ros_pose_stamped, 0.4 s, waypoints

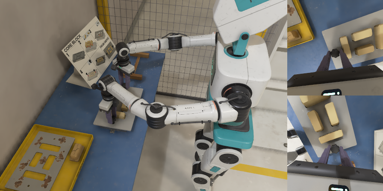R 610 -86 908, 0 0 -100, 89 -46 0, 37. L 606 172 907, 0 0 -100, -16 -99 0, 37. Base. Camera 267 928 1942, 15 -67 -73, -98 -22 0
right_pose: {position: {x: 0.6095, y: -0.0858, z: 0.9076}, orientation: {x: -0.855, y: -0.519, z: -0.002, w: 0.001}}
right_gripper: {position: 0.0374}
left_pose: {position: {x: 0.6057, y: 0.1721, z: 0.9072}, orientation: {x: -0.997, y: 0.079, z: 0.000, w: 0.000}}
left_gripper: {position: 0.0374}
base: {forward: 0.0000, left: 0.0000, turn_left: 0.000}

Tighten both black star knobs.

right_pose: {position: {x: 0.6069, y: -0.0869, z: 0.9076}, orientation: {x: -0.995, y: -0.100, z: -0.001, w: 0.000}}
right_gripper: {position: 0.0277}
left_pose: {position: {x: 0.6049, y: 0.1732, z: 0.9073}, orientation: {x: -0.867, y: 0.499, z: 0.000, w: 0.000}}
left_gripper: {position: 0.0278}
